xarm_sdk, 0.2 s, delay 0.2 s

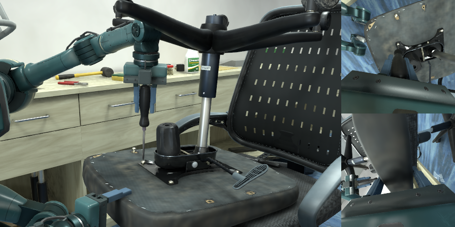R 513 -163 609, 55 83 -9, -8 -6 -100, 73. L 536 34 804, -7 11 -99, 99 9 -6, 30. Camera 667 -841 988, -7 97 -22, 100 7 -1
right.set_servo_cartesian([512.6, -163.4, 608.9, -95.2, 1.9, -33.8])
right.set_gripper_position(561)
left.set_servo_cartesian([536.1, 33.7, 804.4, -176.8, -6.8, 94.9])
left.set_gripper_position(228)

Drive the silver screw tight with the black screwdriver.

right.set_servo_cartesian([512.3, -163.4, 609.9, -94.9, 1.8, -33.5])
right.set_gripper_position(483)
left.set_servo_cartesian([537.1, 35.0, 805.5, -183.6, -6.3, 147.9])
left.set_gripper_position(1)
